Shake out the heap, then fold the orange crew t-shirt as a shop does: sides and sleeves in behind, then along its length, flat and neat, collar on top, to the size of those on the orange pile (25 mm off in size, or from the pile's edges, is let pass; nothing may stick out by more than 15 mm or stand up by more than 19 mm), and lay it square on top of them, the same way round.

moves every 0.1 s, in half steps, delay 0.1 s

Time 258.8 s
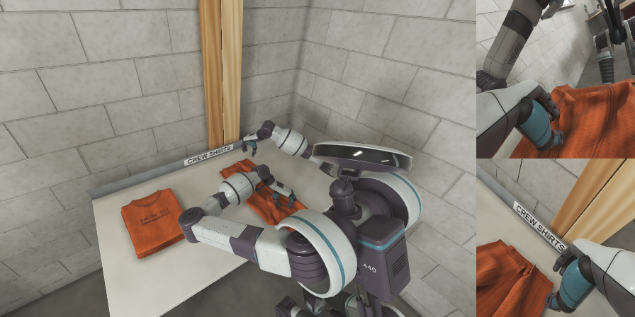C537 R523723559501600499427501568052t522522653i529594655m506594654e642702500 L568742458520598495405520524035t521471653i530415655m506415654e454698394

L507502498t500504500i500498500m500498500
L506500500502500504500t500507500i500496500m500495500
L506502500502500504500t500505500i500498500m500498500
L506502500500500506500t500508500i500495500m500495500
L507502498500500506500t500505500i500497500m500498500
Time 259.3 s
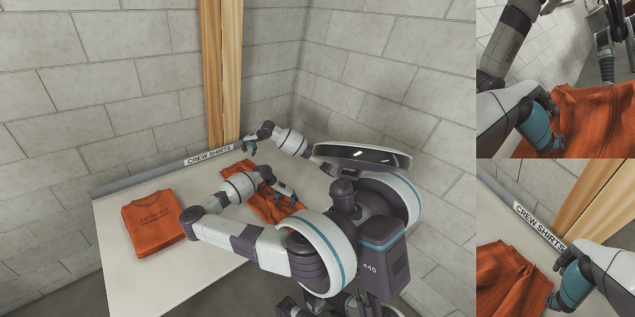C537 R523723559501600499427501568052t522522653i529594655m506594654e642702500 L570742458516599496404517523046t521477653i530410655m505410654e454697395

L507500498t501507500i500495500m500495500
L507502498502498504500t501505500i500498500m500498500
L506502500502498504500t501507500i500495500m500495500
L506502500502500504500t501504500i500497500m500497500
L506500500500500503500t501506500i500495500m500495500
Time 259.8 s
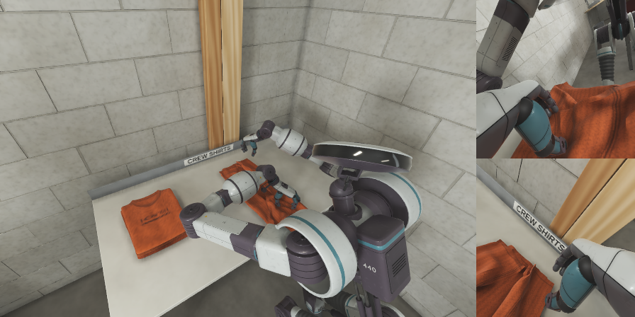C537 R523723559501600499427501568052t522522653i529594655m506594654e642702500 L571742458512599498403512523060t522485653i530404655m505404655e455695398

L504500498t500503500i500498500m500498500
L504502498500498503500t500505500i500496500m500496500
L504502498t500503501i500498500m500498500
L506500500t500505501i500496500m500496500
L506500500500500503500t500503500i500498500
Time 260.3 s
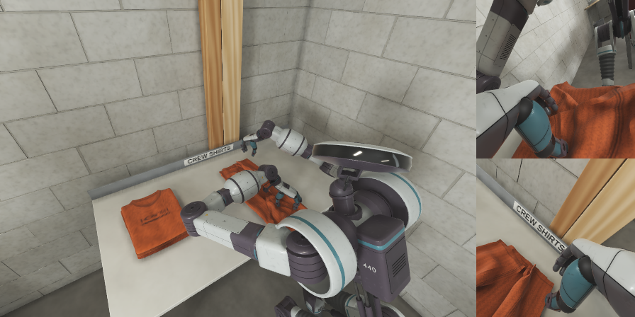C537 R523723559501600499427501568052t522522653i529594655m506594654e642702500 L572742457510600498403510522070t522489653i530399655m505399654e455694399

L506502500t500504500i500496500m500496500
L506502500t500504500i500496500m500497500
L506502500t500505500i500496500m500496500
L503498500502498501500t500503500
L497490500
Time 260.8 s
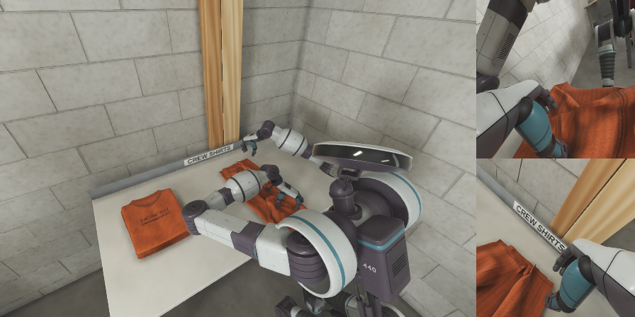C537 R523723559501600499427501568052t522522653i529594655m506594654e642702500 L574743457508600498403508522080t522494653i530393655m505393654e456694400

L492478501t500500499m501500500
L489472501t500499500i500501500
L489472501t500495500i500504500m500502500
L487472500t500496500i500501500m500501500
L487472500t500495500i500501500m500501500
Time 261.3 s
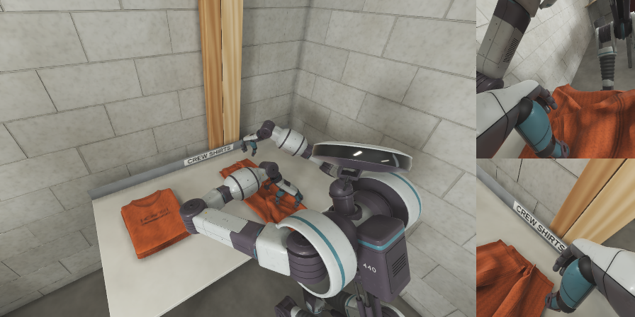C537 R523723559501600499427501568052t522522653i529594655m506594654e642702500 L571737457508600499403508521077t522492653i530395655m506394654e455691400

L489472501t500499500i500499500e492476501
L489472501
L489470501
L489474501
L494484500
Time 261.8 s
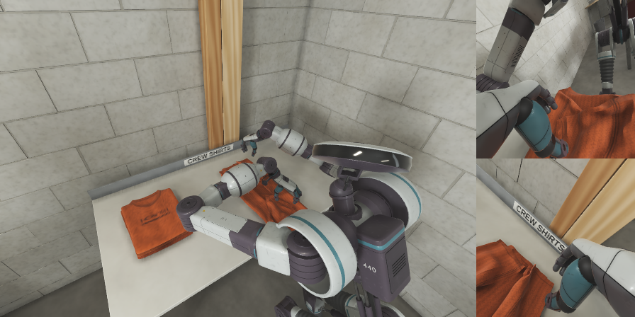C537 R523723560501600499427501568052t522522653i529594655m506594654e642702500 L568729458508600499403508521075t522490653i530395655m506394655e452686399

L497494500
hold
hold
L483488499498496499500t500499500i500501500m500502500
L464474499498492499500t500496500i500502500m500501500
L443460496500488497500t500499500i500501500m500501500
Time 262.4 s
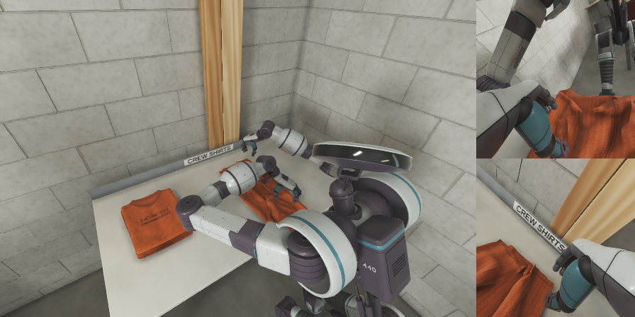C537 R523723560501600499427501568052t522522653i529594655m506594654e642702500 L567727458508600498402508520075t522490653i530395655m506394655e451684398

R498500499 L431454494500484494500t500496500i500504500m500504500
L420452495500480494500t499496500i500505500m500505500
L415456496500480494500t499495500i500505500m500505500
L410464495501480493500t500499500i500501500m500501500
L407472495499478492500t500493500i500504500m500502500
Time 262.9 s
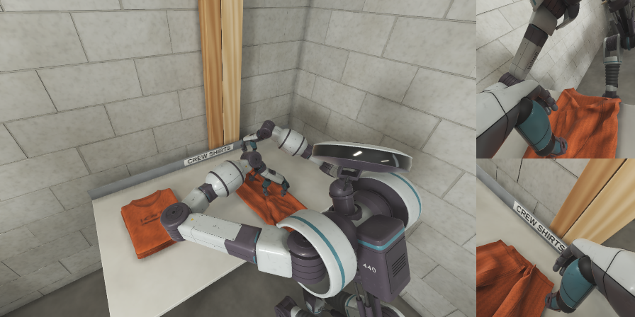C537 R523723559501600499427501568052t522522653i529594655m506594654e642703500 L549716457512599500401512505064t521484653i530400655m506400655e441679382

L406478494499478492500t500498500i500502500m500503500
L403480494502478491500t500498500i500502500m500502500
L403484494502478491500t500494499i500505499m500504499
L401486492502478491500t500501500i500501500m500501500
L400486494502478491500t500497500i500502500m500502500e486486417
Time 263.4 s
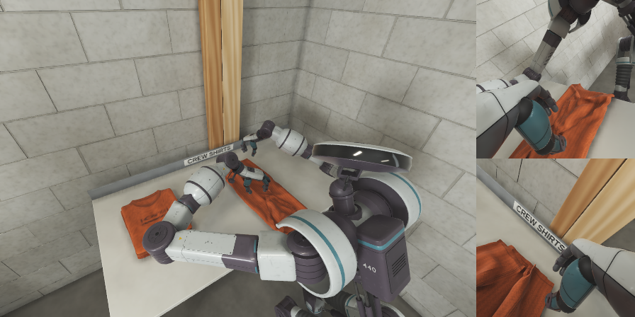C537 R523723559501600499427501568052t522522653i529594655m506594654e642703500 L524709456520598504403520486055t521479653i530404654m506403654e433677359

L399488493503478490500t500501500i500499500e491488421
L399490493503478490500e494490424
L399494493502478491500i500500501
L404494492502480491500i500501500
L414496493501482493500i500501500m500501500
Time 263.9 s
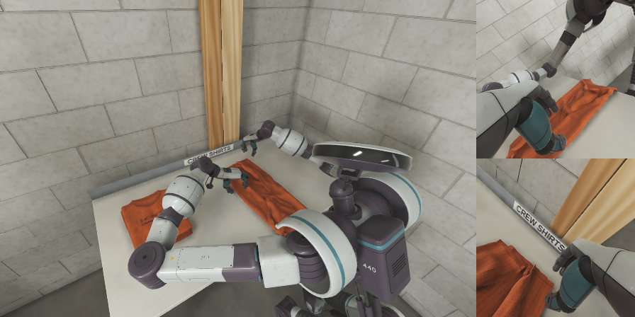C537 R523723559501600499427501568052t522522653i529594655m506594654e642703500 L498706455527596511410529468053t521478653i530405655m506405654e430675338

L429498494501486496500
L447500497501490496500
L470502498501494498500
hold
hold
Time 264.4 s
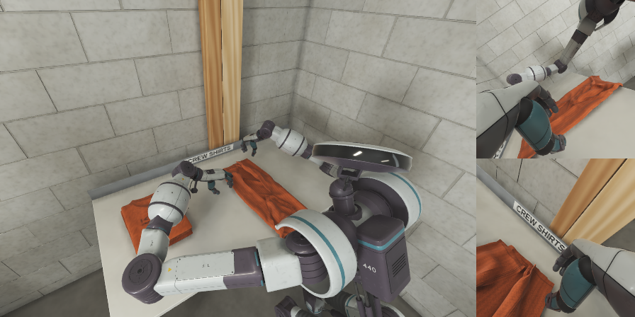C537 R523723559501600499427501568052t522522653i529594655m506594654e642703500 L481706455531594516416534458052t521479653i530406655m506406654e430674329

hold
hold
hold
L503498503501500498500
L506494508503500497500
L511488518508500494500
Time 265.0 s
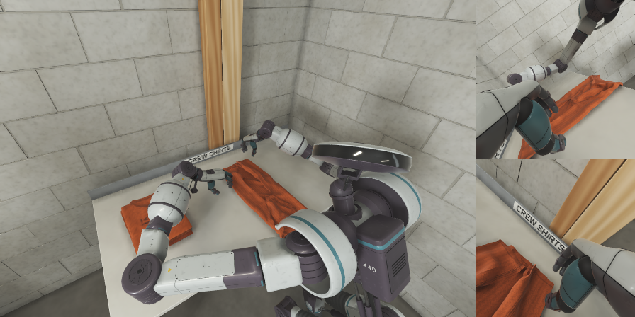C537 R523723559501600499427501568052t522522653i529594655m506594654e642702500 L482705455530594516416534458052t521479653i530406655m506406654e430674329

L518482528513500490500e500502513
L523476538518500489500e500504516
L528468547523498485500e501512517
L533462554526496482500e502514520
L533456563530494481500e502518525
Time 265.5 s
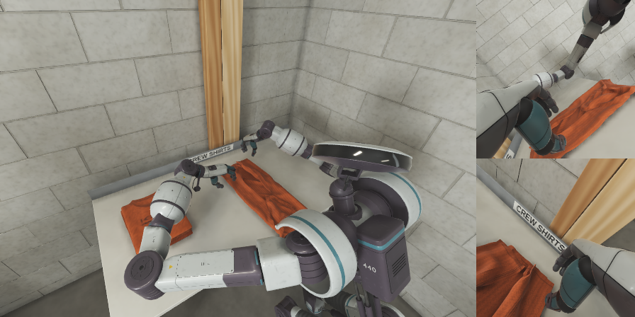C537 R523723559501600499427501568052t522522653i529594655m506594654e642702500 L487700463539588528420547463052t521479653i530406655m506406654e430676333

L531446568532490478500e504520527
L529442574535488474500e507530529
L524436580536484473500e507528535
L516434587536478473500e509532536
L506434589533472473500e512534539
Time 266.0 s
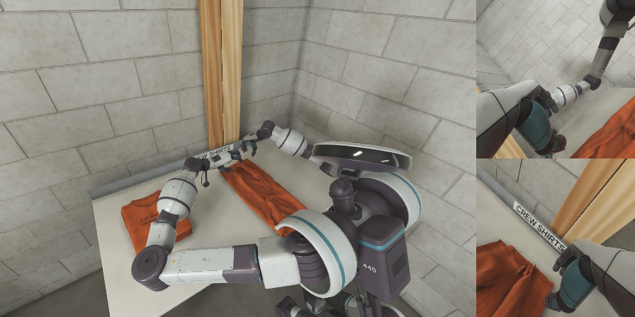C537 R523723559501600499427501568052t522522653i529594655m506594654e642703500 L496685482551567553435571473052t521479653i530406655m506406654e432681341

L497440590530468473500e515540541
L488446592526464472500e516542543
L478458591519460474500e518546544
L468472591511456475500e521546544
L460488587504454477500e525548545
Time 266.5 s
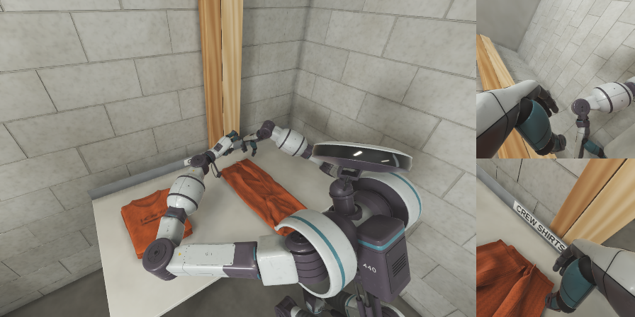C537 R523723559501600499427501568052t522522653i529594655m506594654e642703500 L495669507545541579461589476052t521479653i530406655m506406654e435689352

L456504583496454480500e526548546
L457526576487456484500e528548545
L459544570478458486500e531548547
L467558561472462487500e532548546
L480578551464468490500e535548545
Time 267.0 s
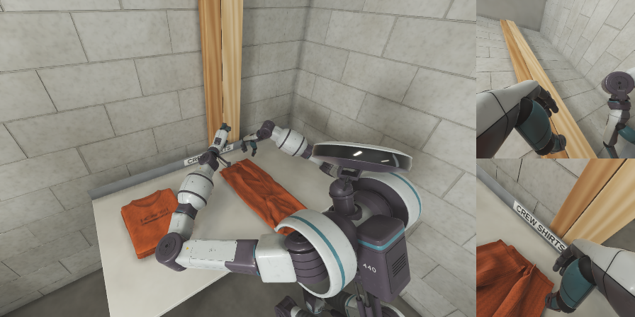C537 R523723560501600499427501568052t522522653i529594655m506594654e642702500 L484671529519542589488591460052t521479653i530406655m506406654e441698364

L483580538460472492500e533542544
L477568527460476495500e529528540
L467554517461476496500e523518538
L462544507461476496500e519510537
L467544498460478498500e517506535
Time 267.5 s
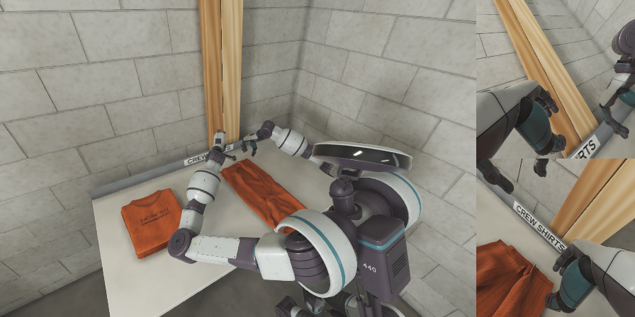C537 R523723560501600499427501568052t522522653i529594655m506594654e642702500 L477690538504569573506572431052t521479653i530406655m506406654e448706375

L474542494460482498500e517504535
L482540487461484496500e516502534
L489538482463486495500e515502531
L493534478464490496500e515500531
L498530475464492496500e514498530
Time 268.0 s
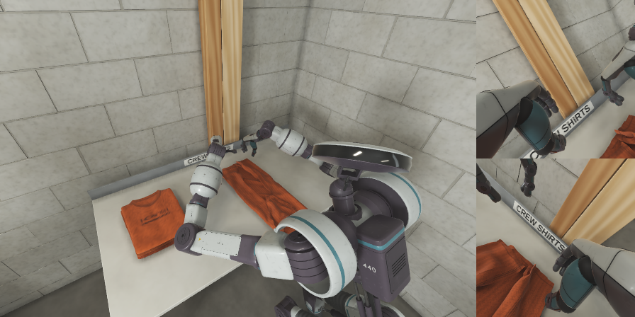C537 R523723559501600499427501568052t522522653i529594655m506594654e642703500 L470702535497589545521545413052t521479653i530406655m506406654e453707383

L502528473466494497500e514498527
L505524473469496497500e512498526
L505520473471498497500e512498523
L505516473474498496500e510498522
L508512475477498496500e510498519
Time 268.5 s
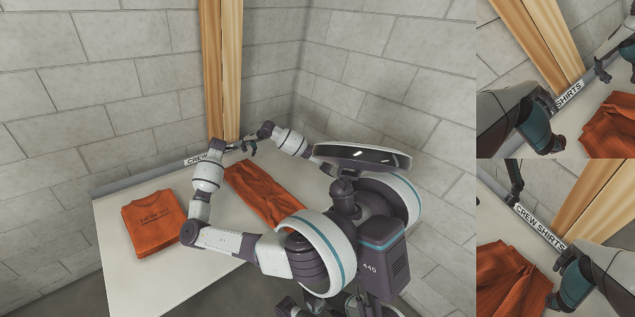C537 R523723559501600499427501568052t522522653i529594655m506594654e642703500 L470710526498598518526518405052t521479653i530406655m506406654e456707389

L505512478480500496500e509498518
L503508481483502499500e507498514
L501508483484502500500e505498510
L502506488490500499500e504498508
L501504493493500499500e502498504
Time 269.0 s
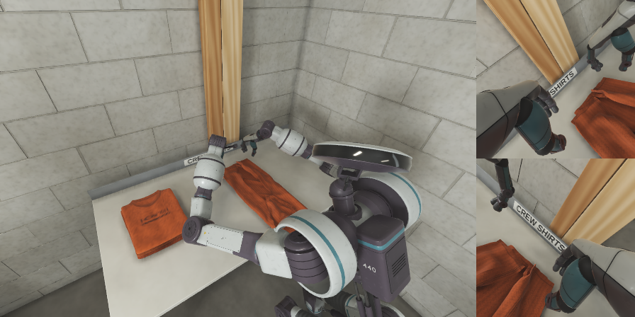C537 R523723559501600499427501568052t522522653i529594655m506594654e642703500 L471713520500600501526501403052t521479653i530406655m506406654e458707393

hold
hold
hold
R499504502 L507504514
R497510503t500501500 L515512526
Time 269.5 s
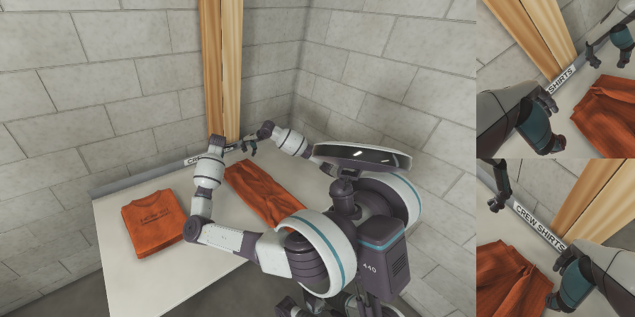C537 R523723559501600499427501568052t522522653i529594655m506594654e642702500 L472713519501600498526498403052t521479653i530406655m506406654e459707393

R495516506500498500500 L524522536
R494520508500496500500i500499500m500499500 L528530542
R492522506 L529538546502502501500
R493524505500498500500 L528542545t500499500
R492526506500498500500t500501500 L526548540
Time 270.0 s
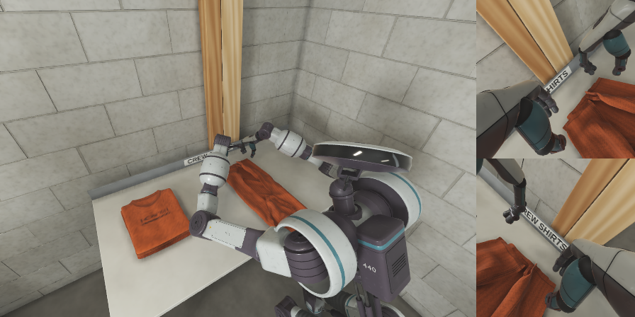C537 R521728561501600499426502567050t522522653i529593655m506593654e640704500 L478720529500600498525498403052t521479653i530406655m506406654e464708400

R492528506500498500500 L523550535
R492530506 L516552527
R493530505 L515550523
R495524503 L510544516
R496518502 L508536509
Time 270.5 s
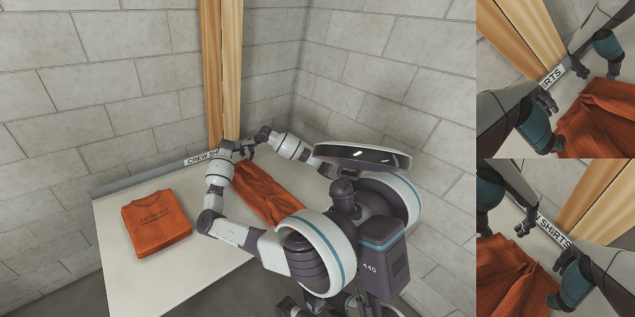C537 R519735562501600499425502566050t522523653i529593655m506593654e638706498 L483733537500600498525498403052t521478653i530406655m506406654e471712405

R497510500 L505518504
hold
hold
hold
R497504500500498500500 L499504502
R494508500 L497508503
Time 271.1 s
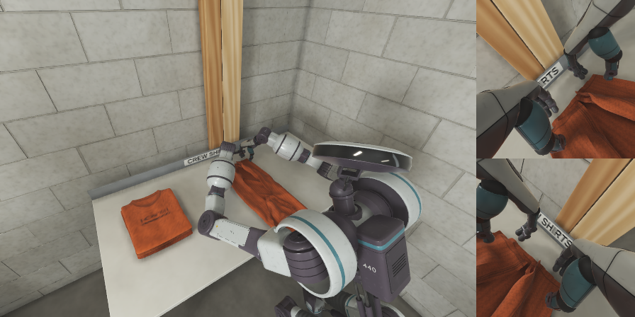C537 R519737562501600499425502566050t522523653i529593655m506593654e638707498 L484737538500600499525499403052t521478653i530406655m506406654e473714405

R493512499500498500500e499498502 L497512503500502500500
R493514496500498500500 L497514503
R493514496500496500500 L497518503500504500500
R493518496500496500500 L499518502
R494520498 L497520500500502500500
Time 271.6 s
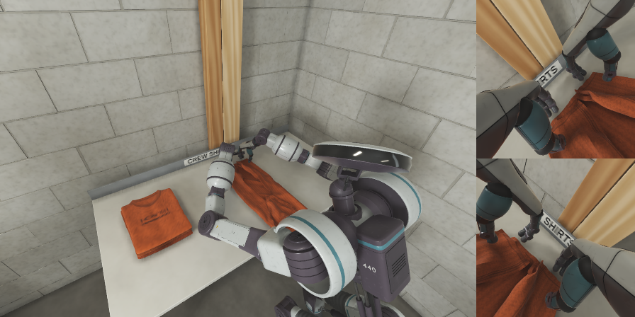C537 R517740562501600499423502564050t522523653i529593655m506593654e637707498 L483740538500600498523498403052t521478653i530406655m506406654e473715405

R497522497500498500500 L500520500
R498518499 L500520500
R500516500 L500518500e498500496
R500514500 L500514500
R500512500 L498512499
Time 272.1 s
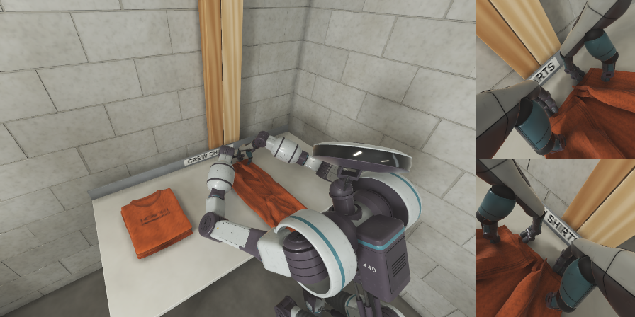C537 R516745562501600499422502563050t522523653i529593655m506593654e637709497 L483745539500600498522498403051t521478653i530406655m506406654e473716404

L500514500t500500501
R499512502i501499500 Lt500501501
hold
Li500501500
hold
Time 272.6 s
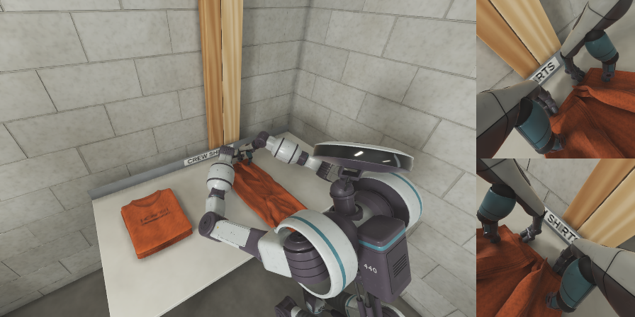C537 R516745562502600499422502563049t521523653i530592655m506593654e636709497 L483745538500600498522498403051t521477653i530406655m506406654e473716404

Rt500501500i500498500m500498500 Lt500499500i500502500m500501500
R501510498t500503500m500499500 L498512499i500501500m499500500
R504510498t500508499i500495499m500498499 L500512497t500493499i500504499m500502499
R504510498t501516498i499491499m500495499 L501512496t501484497i500510498m500505499
R504510498t502522495i499486497m500492498 L502512494t502476495i500515497m500508498
R504510498t502521495i500487497m500492498 L500512494t502478495i500513498m500508499
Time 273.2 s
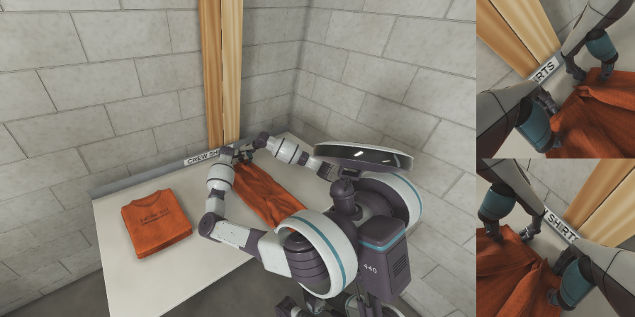C537 R517745561502600499422502563032t522534652i530585654m506588654e637709496 L484745537500600498522498403035t522467652i530414653m506410653e473716403

R504508498t501515496i500489498m500493499 L500510494t501485496i500510498m500507499
R504504498t500507499m500495500 L501508496t500491498i500507499m500506500
R505504497m500496500 L502506494t500493499i500506499m500506500
R505504497t500504500i500495499m500496500 Li500506499
R507504498m500496500 L500506494t500494499i500507499m500505499
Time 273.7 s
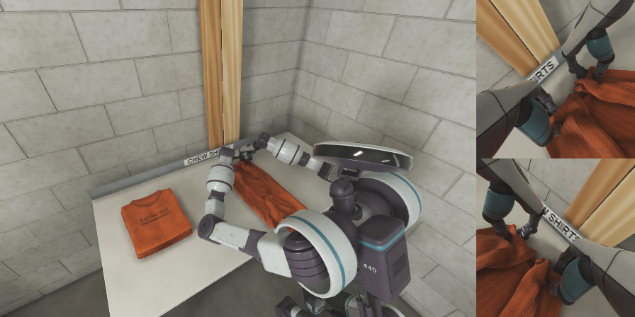C537 R518746560501600499422502563007t523549649i530575652m506579652e639710496 L484745536500600499522499403006t523449648i530425652m506420653e473717402

R507504498i500494499 L501506493m500505499
R507504498t500506499i500492499m500496500 L501508493t500493498i500508498m500505499
R505504497i500492498 L501508493i499509498
R505506497t500509497i500489497m500496499 L501508493t500491497i499510497m500504499
R507506498t501511496i500488496m500495498 L499508492t501490497i500511497m500505499
